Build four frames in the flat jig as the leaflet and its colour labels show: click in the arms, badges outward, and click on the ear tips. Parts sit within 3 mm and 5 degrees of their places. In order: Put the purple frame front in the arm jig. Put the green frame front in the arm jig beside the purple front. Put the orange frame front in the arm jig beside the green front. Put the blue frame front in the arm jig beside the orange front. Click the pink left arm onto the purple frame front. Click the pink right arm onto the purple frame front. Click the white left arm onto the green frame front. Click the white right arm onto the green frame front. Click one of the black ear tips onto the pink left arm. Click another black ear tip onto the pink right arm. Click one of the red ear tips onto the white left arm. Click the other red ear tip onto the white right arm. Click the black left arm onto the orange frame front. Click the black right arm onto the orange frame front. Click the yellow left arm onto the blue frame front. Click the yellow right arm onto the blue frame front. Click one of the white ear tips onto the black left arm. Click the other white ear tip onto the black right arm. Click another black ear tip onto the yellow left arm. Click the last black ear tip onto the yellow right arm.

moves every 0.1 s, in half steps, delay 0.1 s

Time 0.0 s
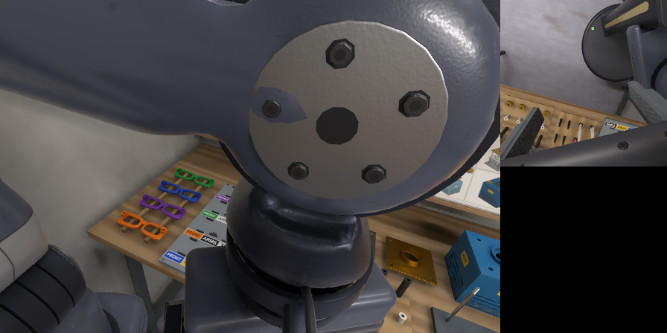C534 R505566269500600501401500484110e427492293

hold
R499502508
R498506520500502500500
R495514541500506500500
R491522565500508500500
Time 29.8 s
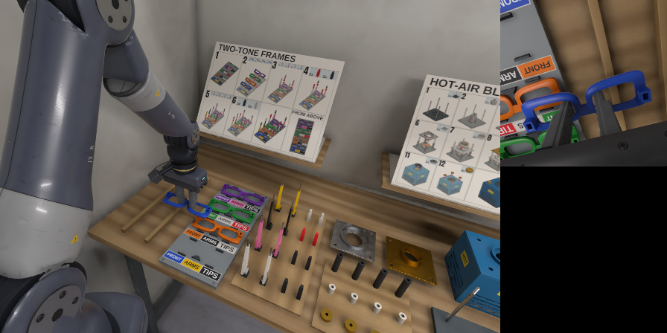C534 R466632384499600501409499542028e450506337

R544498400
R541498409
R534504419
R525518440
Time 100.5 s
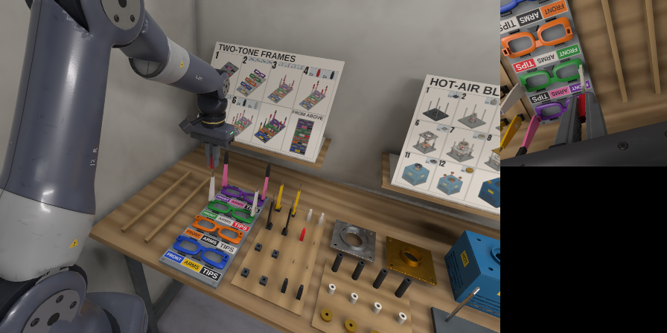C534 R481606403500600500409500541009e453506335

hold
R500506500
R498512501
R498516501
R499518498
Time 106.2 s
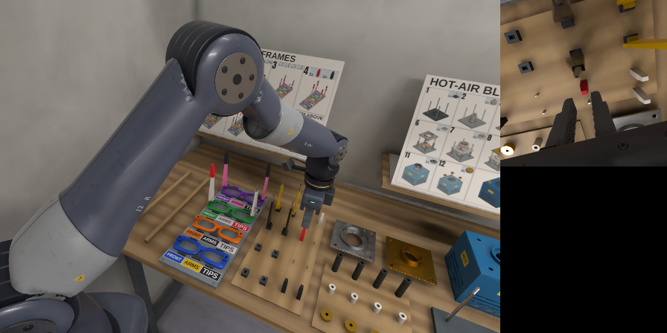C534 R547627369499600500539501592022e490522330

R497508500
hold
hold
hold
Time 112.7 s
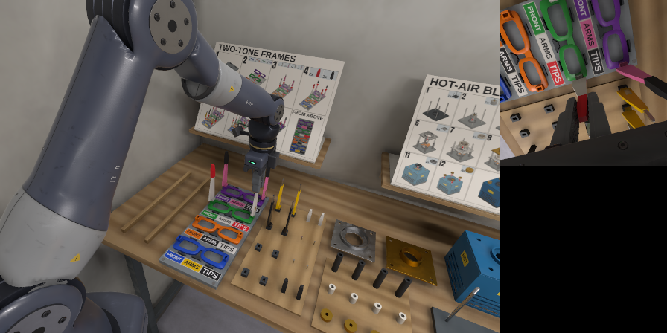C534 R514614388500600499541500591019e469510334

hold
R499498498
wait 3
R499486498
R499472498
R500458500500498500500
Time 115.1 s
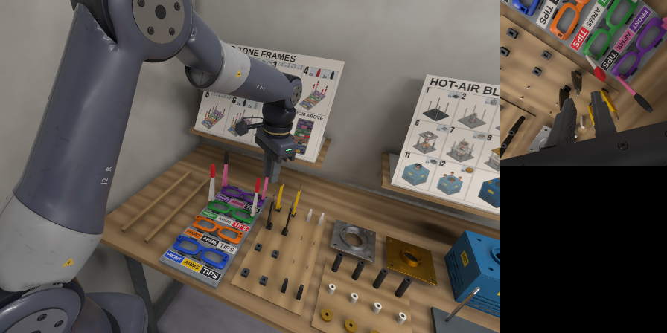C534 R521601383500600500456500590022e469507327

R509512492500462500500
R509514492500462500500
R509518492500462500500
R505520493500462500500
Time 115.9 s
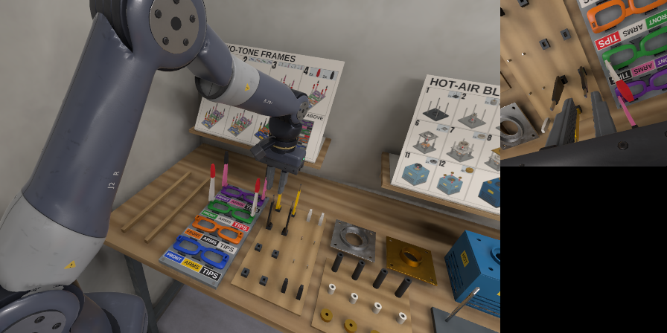C534 R524608380500600501413499549022e473509328

R500510500
R499506498500498500500
hold
hold
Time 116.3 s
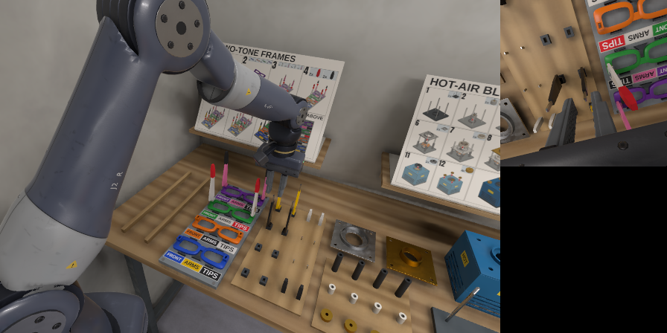C534 R525611381500600501409499542022e474510329

hold
R499508498
R497520500
R498536501
R498548501
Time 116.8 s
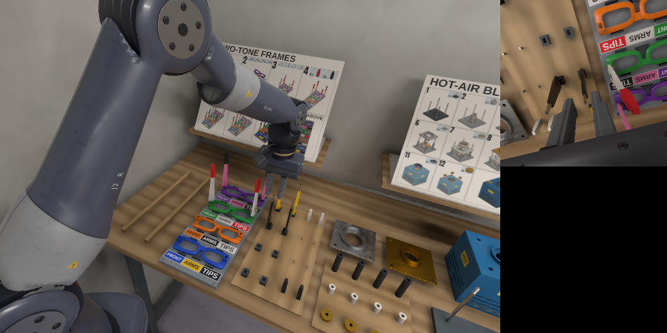C534 R524612381500600501409499542022e474511330

R499544498
R499534498
R499524498
R499516498
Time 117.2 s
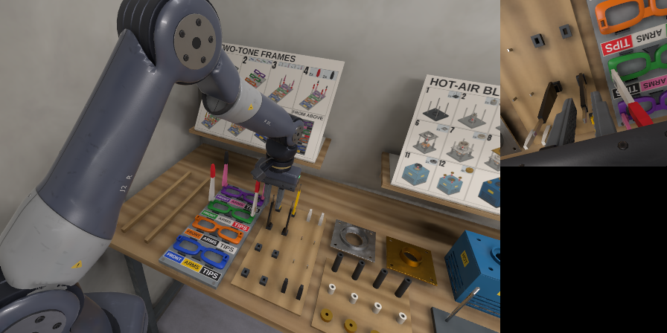C534 R524622381499600500409499542022e477514333

R499506498
hold
R500500500502500499478
hold
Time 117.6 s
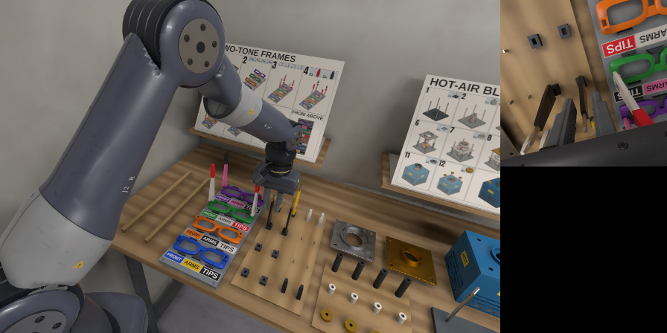C534 R524625381499600500409499542022e478515334

R499498498500500500500
hold
hold
hold
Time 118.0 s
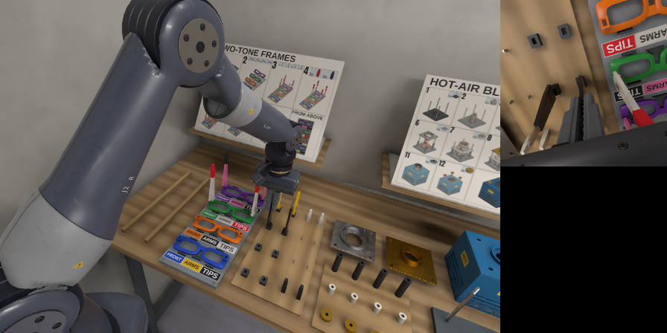C534 R524625381500600501409499542004e478515334

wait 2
R500488500
R500472500
R499446498
R499424498
R499406498
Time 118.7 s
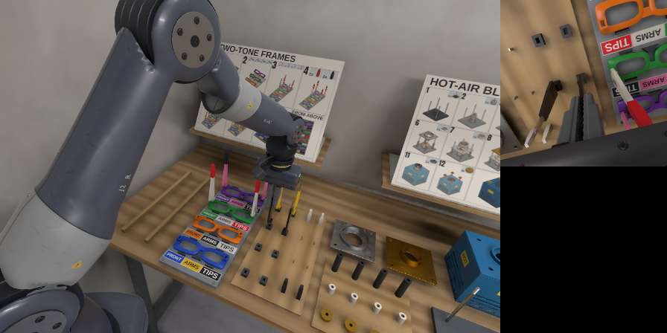C534 R524619381500600501409499542004e476512332

R499398498
R497398497
R494400499
R480418501
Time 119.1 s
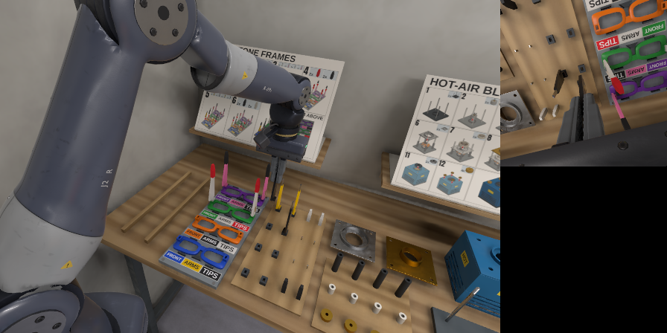C534 R524597381500600501409499542004e470506325

R462440501
R440472500
R423502502
R412524503
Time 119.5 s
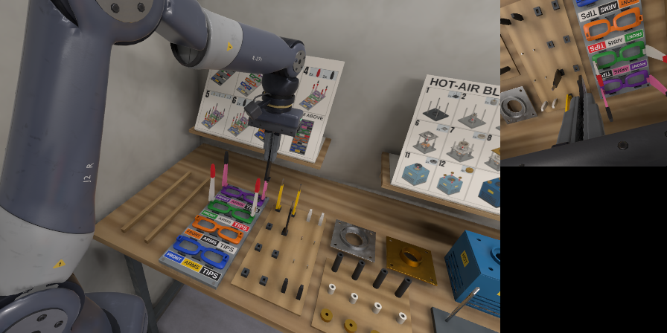C534 R516584381500600501409500542004e462501321

R409538503
R406544503
R407546504
R407546504
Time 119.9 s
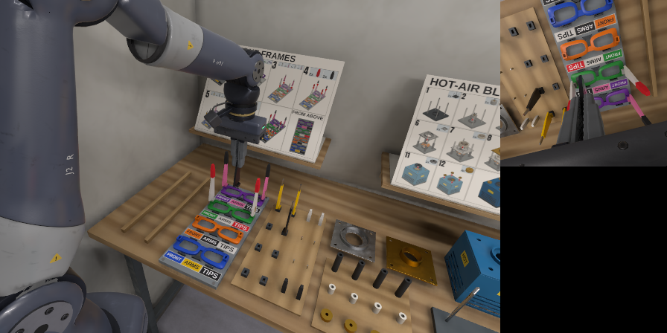C534 R496592382500600501409500542004e454498318

R412550503
R422562503
R437574503
R462572501
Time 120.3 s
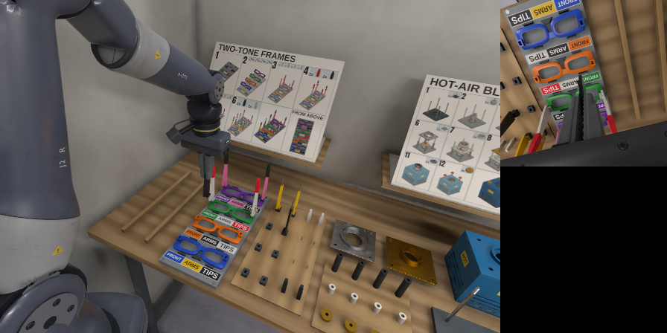C534 R479602383500600501409500542004e448498320

R483560498
R494540499
R499522498
hold
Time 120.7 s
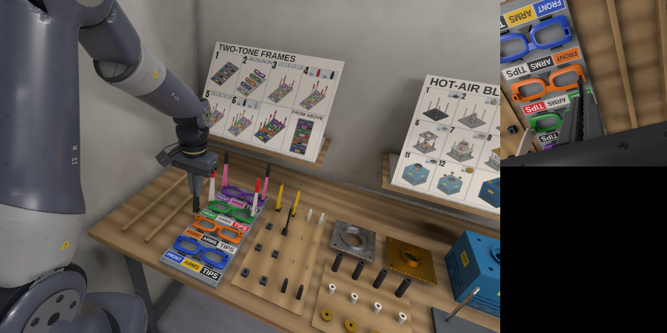C534 R472617383500600500409500542004e449500327

R500502500
hold
hold
R502502499
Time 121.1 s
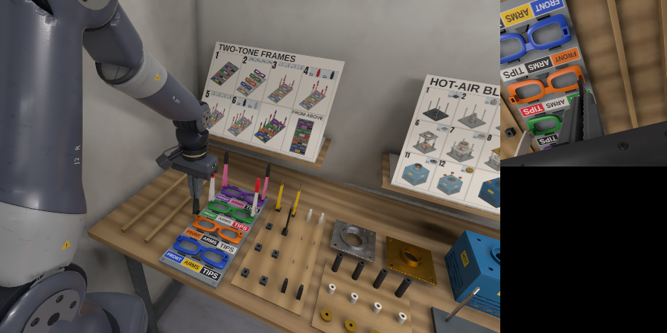C534 R472618383500600501409500542004e450501327

R500508500
R500512500
R500514500
R500518500
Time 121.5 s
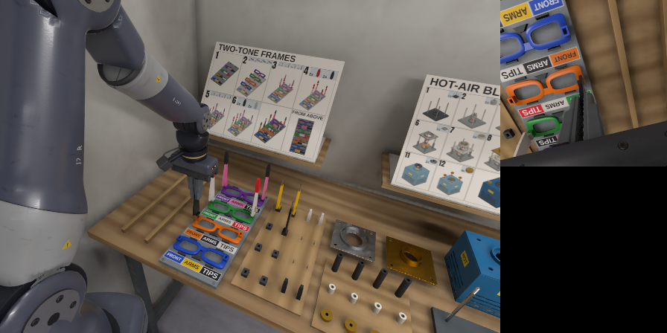C534 R472620383500600501409500542004e450501329

R499520498
R500520497
R500528497
hold
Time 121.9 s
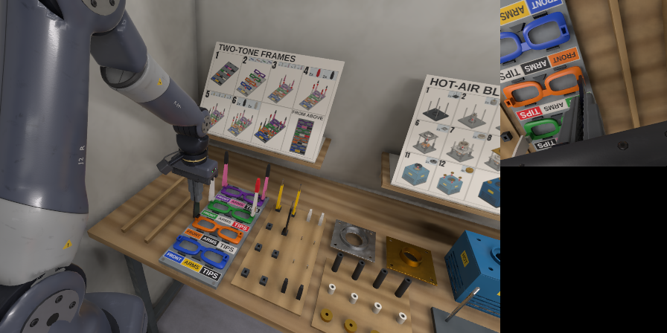C534 R472622383500600501409500542004e451502330

hold
R499520498
R499512498
R499502498
R499496498
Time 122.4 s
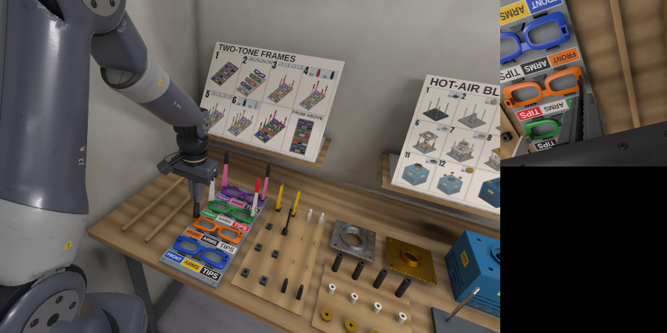C534 R472622383500600501409500542004e451502330

R499494498
R502494499
hold
hold
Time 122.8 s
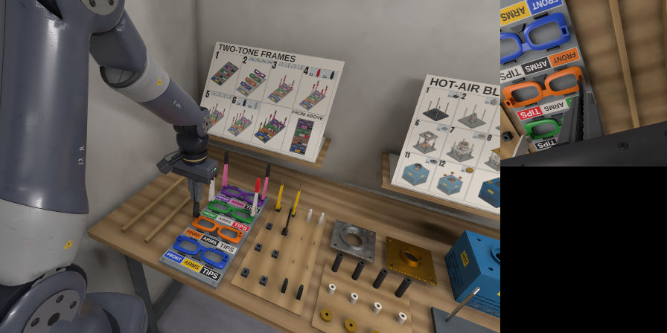C534 R472621383500600501409500542004e450502329

R502502499
R500504497503500500518
hold
hold
hold
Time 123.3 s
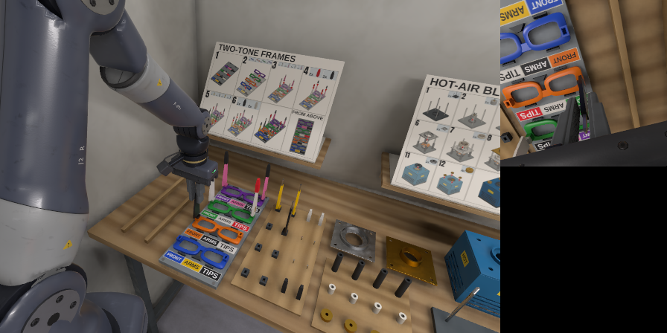C534 R472622383500600502409499542018e451502329

hold
hold
R502486499
R502470499
R500444500
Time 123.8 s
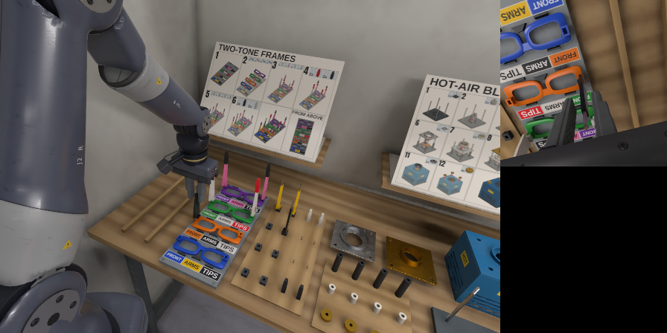C534 R472620383500600502409499542022e450501328

R502426499
R516428497
R535444495
R563470492497500500500
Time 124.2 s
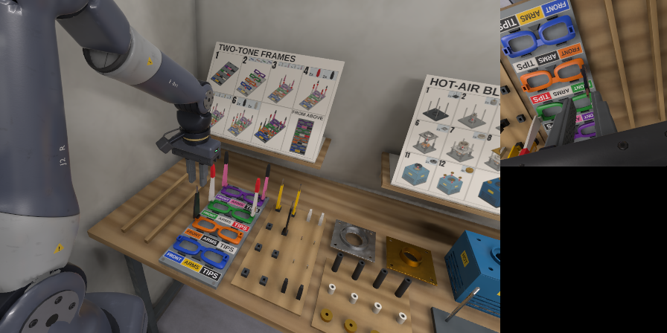C534 R475606382500600502409499542022e448498320

R588490489
R602500488
R605502485
R608502486
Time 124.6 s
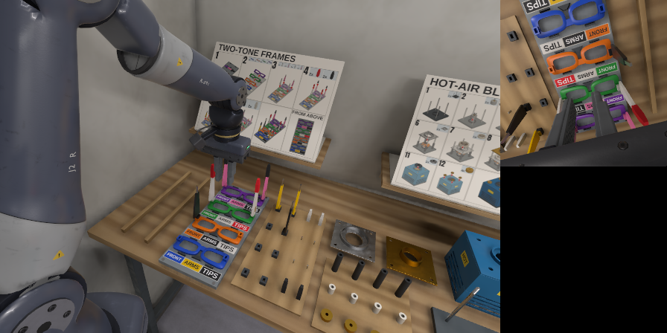C534 R494603380499600501409499542022e454499321

R611502486
R609502487
R606502487
R601504486
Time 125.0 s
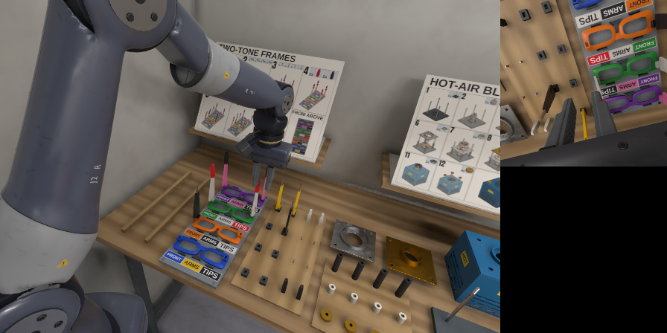C534 R518604377499600501409499541022e466504324

R591506487
R566520492
R540534495
R517530499
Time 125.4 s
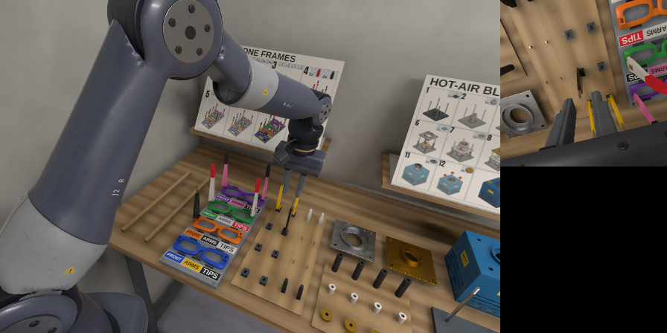C534 R535607375499600501409499541022e477510326

R504520499
R497510500
hold
hold
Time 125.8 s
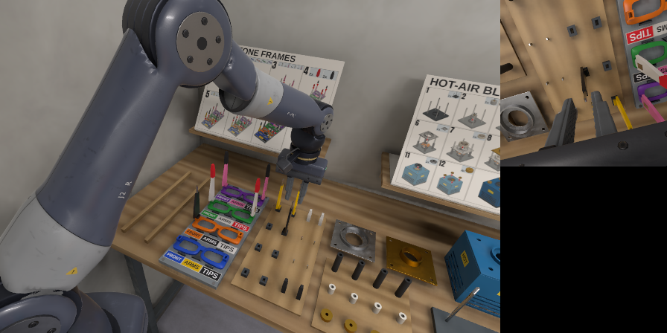C534 R537611375500600501409499541022e480513328

hold
R499508498
R499520498500502500500
R498536501
R498548501
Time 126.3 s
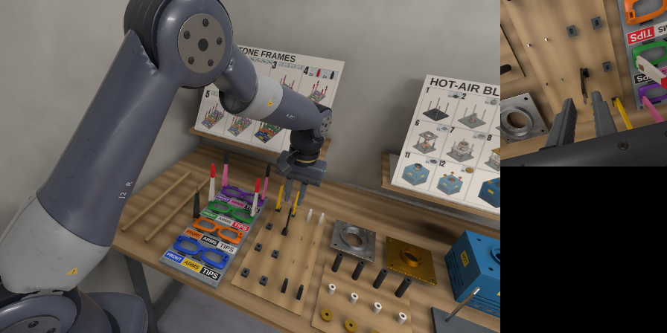C534 R537613375500600501409499542022e480513328

R497546500
R499534498
R499524498
R499516498
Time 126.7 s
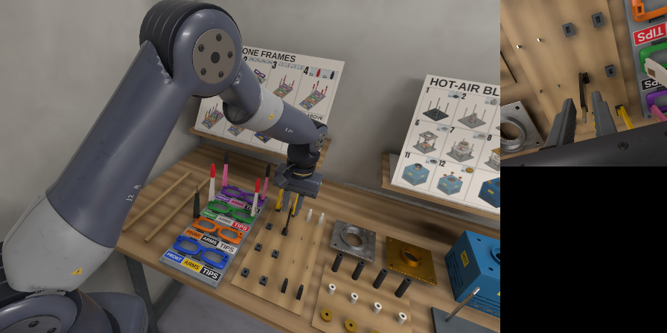C534 R537623375500600501409499542022e483517331

hold
hold
R500498500500500500478
hold
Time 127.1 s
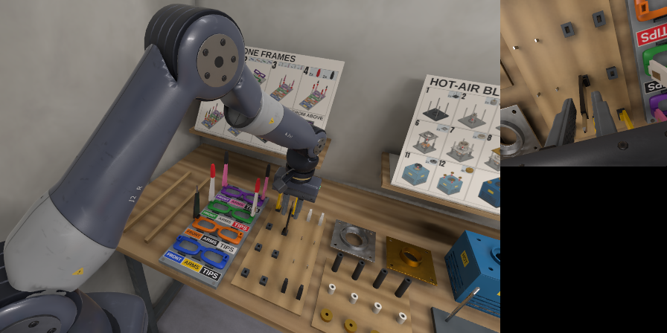C534 R537625375500600501409499542022e484518331

hold
hold
hold
hold
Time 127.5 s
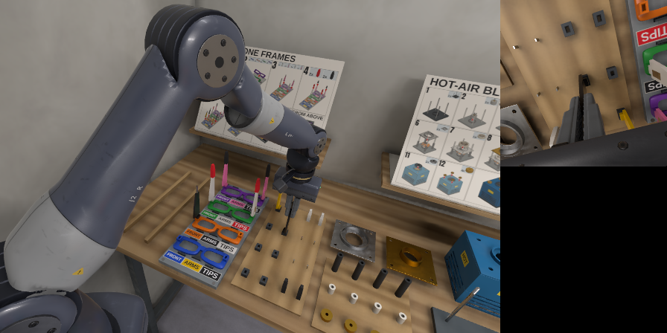C534 R537625375500600501409499542005e484518331

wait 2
R497488500
R496476498
R489460496
R474452493
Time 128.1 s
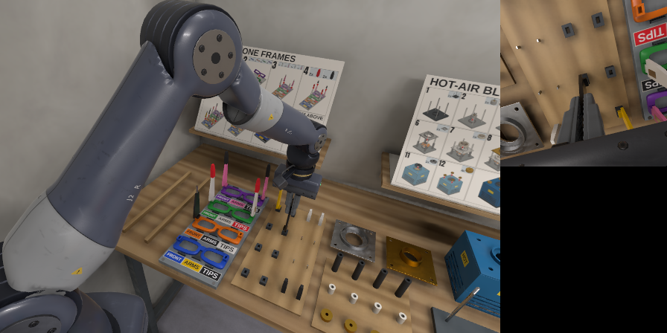C534 R536621375500600501409499542005e483517331

R449460488
R429474484
R415482480
R407486479
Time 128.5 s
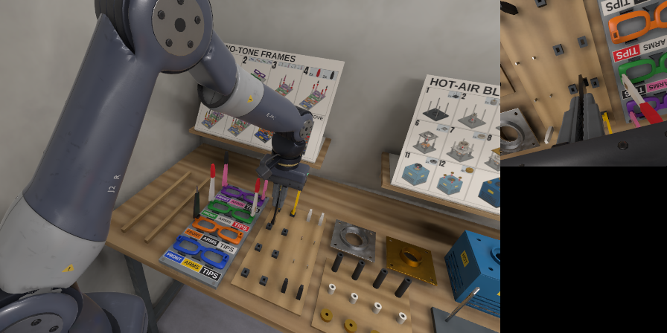C534 R524614372500600501409500542005e475509326

R414490481
R426498483
R451514489
R471528493
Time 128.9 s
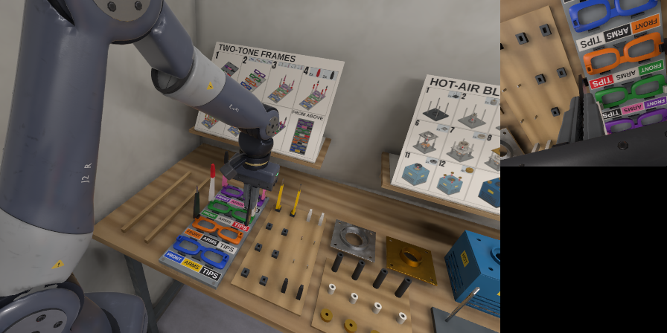C534 R508613369500600501409500542005e463502321

R489528496
R496518498
R500508500
hold
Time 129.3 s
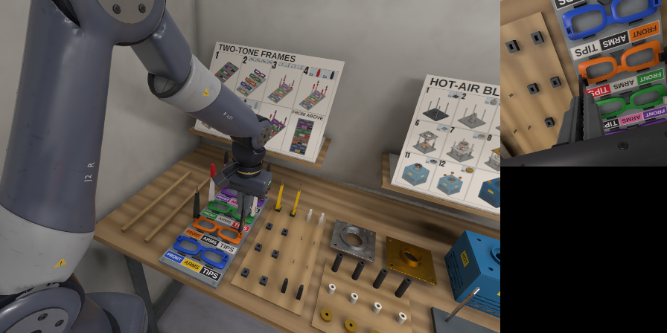C534 R504618368500600501409499542005e463502322

hold
hold
R500506500500498500500
R503512500
R502518499
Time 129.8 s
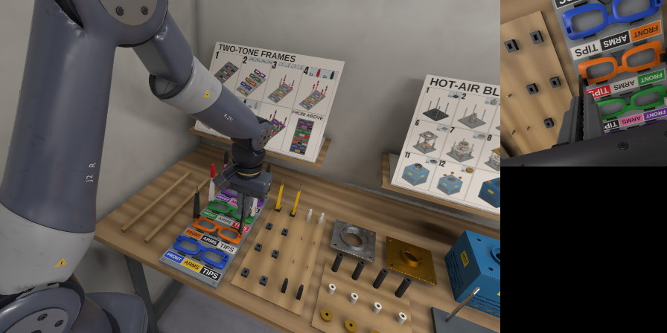C534 R504619368500600501409499542005e464503323

R500520500
R500522500
R500528500
R499530498
